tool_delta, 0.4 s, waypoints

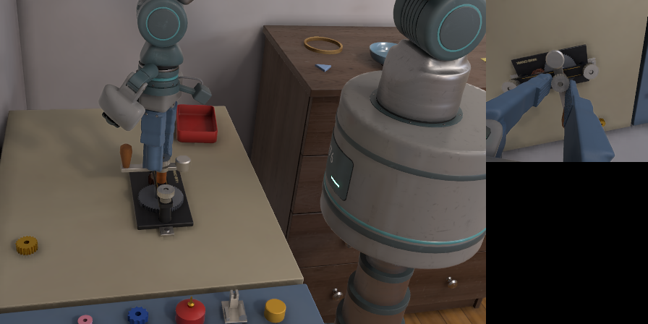R -98 557 882, -2 100 -7, -25 -7 -97, 27. Base. Camera 652, 5 52 85, 100 -10 0

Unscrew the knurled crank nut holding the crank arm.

R514502499500507397493 B500500500
